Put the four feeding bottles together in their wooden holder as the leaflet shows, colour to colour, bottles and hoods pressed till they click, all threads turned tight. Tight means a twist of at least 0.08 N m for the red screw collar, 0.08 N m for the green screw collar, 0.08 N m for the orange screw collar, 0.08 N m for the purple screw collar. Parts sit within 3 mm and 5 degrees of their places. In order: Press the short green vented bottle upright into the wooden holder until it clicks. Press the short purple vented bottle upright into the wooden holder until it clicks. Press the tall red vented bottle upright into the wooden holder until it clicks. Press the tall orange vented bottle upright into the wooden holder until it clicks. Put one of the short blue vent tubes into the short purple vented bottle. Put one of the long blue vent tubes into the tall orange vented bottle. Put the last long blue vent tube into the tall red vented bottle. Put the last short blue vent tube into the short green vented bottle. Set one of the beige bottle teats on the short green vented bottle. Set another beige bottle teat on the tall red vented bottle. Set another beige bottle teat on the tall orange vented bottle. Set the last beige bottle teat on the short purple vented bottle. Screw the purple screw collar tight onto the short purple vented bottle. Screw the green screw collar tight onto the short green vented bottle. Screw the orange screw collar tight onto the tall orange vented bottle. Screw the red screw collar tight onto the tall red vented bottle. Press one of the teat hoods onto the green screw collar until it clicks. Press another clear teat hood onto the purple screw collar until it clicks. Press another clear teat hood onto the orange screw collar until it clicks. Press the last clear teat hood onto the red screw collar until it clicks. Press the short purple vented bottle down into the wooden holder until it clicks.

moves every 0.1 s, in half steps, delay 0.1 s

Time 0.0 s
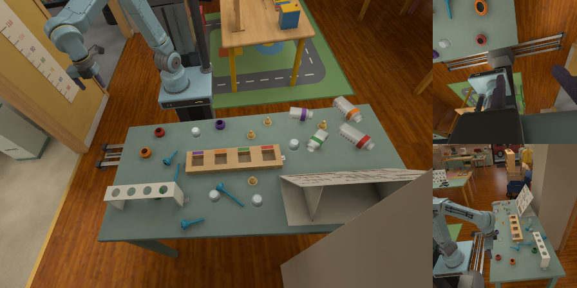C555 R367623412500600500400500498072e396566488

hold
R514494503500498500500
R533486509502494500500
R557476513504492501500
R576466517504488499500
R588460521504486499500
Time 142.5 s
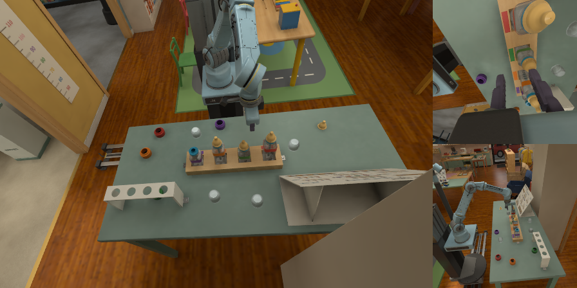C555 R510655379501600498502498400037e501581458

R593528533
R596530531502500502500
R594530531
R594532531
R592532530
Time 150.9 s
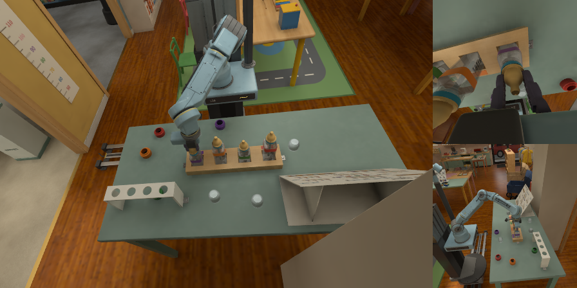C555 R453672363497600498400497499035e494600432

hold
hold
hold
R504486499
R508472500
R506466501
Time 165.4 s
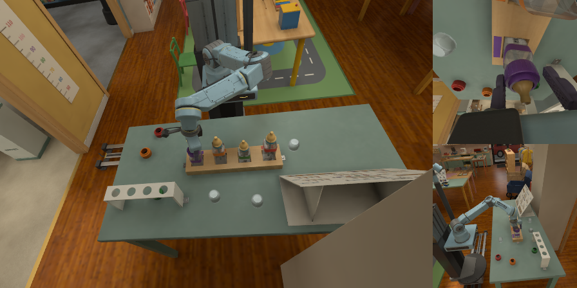C555 R447675368483598495537501407059e518630424

R486496497500446500500
R484498491500420500500
R483500484500402500500
R486500479500394500500
R491498476500392500500
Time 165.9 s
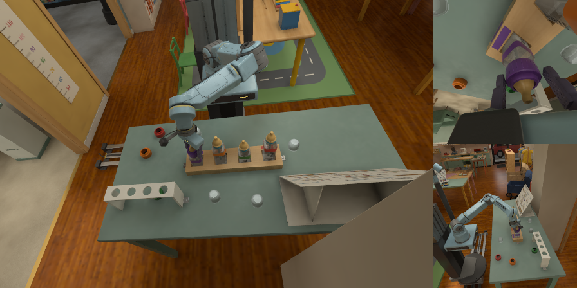C555 R444675366489598487581501442059e512619426

R497498475500396500500
R501498476498394500500
R505498474500392500500
R511498476500394500500e435484497
R516500479500394500500e444494495
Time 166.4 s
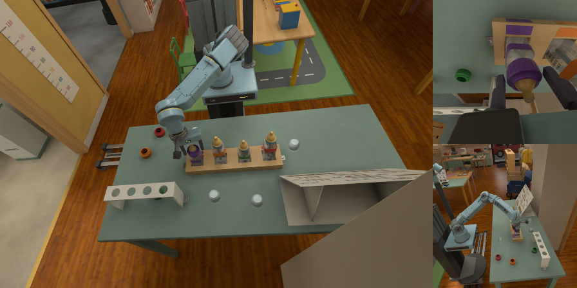C555 R443674359508598484588501548059e490605427

R518500483500394500500e446498493
R521498486500394500500e451498492
R524500491500394500500e461502492
R527500497500394500500
R526502503502394500500
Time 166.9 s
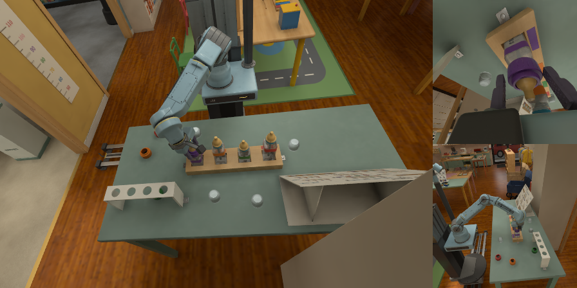C555 R449674355517598498507501600059e478605426

R525500509500394502500
R524500513500394502500
R521500518500392500500
R517502520500394500500
R512500523500396500500
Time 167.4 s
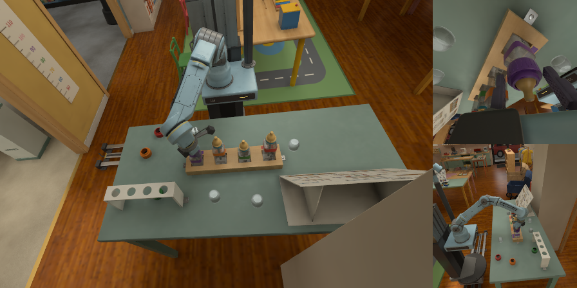C555 R455674358510599514419500558059e474603427

R509500526500392502500
R501500527500396502500
R495500527500394500500e503472525
R489500524500394500500e499470528
R488500522500394502500
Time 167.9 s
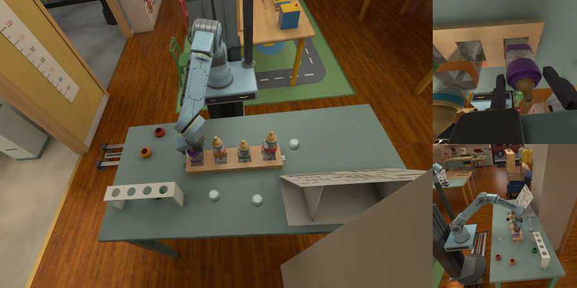C555 R455674365495599516404500472059e474597432

R482498519500396502500
R480500517500394500500
R475500511500396500500
R473500505500394500500
R474500499500396500500
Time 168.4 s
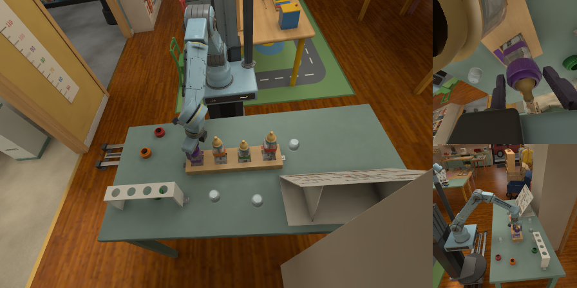C555 R450674369483598503484500401059e467588442

R474500495500394500500
R475500491500396502500
R478500486500400500500
R487500483500414500500
R495500483500432500500
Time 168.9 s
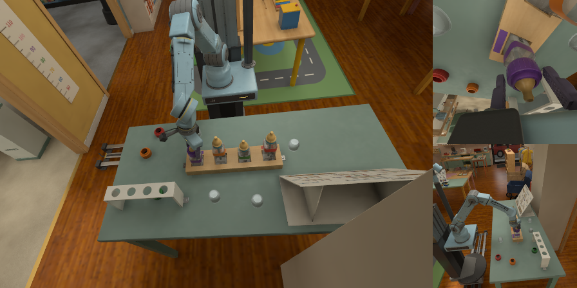C555 R443674367487598488573501431059e454587446

R500498490500460500500
hold
hold
hold
R500502500500500500486
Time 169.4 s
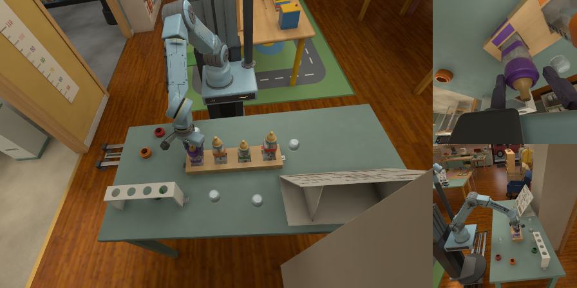C555 R443674365491598485587501451059e451587446

hold
hold
R500500500
hold
R500500500500502500494
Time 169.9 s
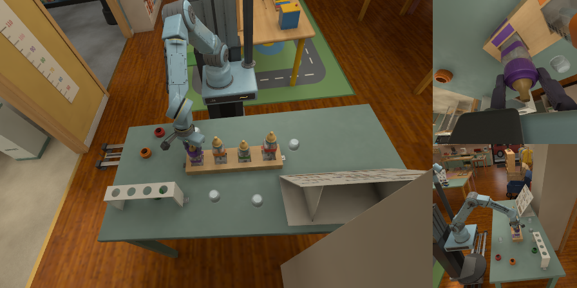C555 R443674365491598485587501452049e451587446

R500500500500504500500
R503502505500524500500
R506506509500552500500
R512506511500578500500
R516506511500594498500
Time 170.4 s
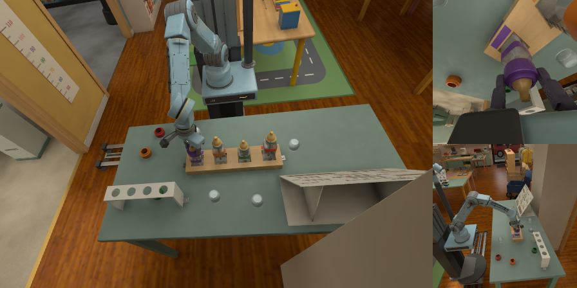C555 R444674366487598488571501429049e457587445

R519506508500604498500
R521506506500610500500
R522506500500610500500
R523506496500608500500e543524470
R520506490498608500500e537528469
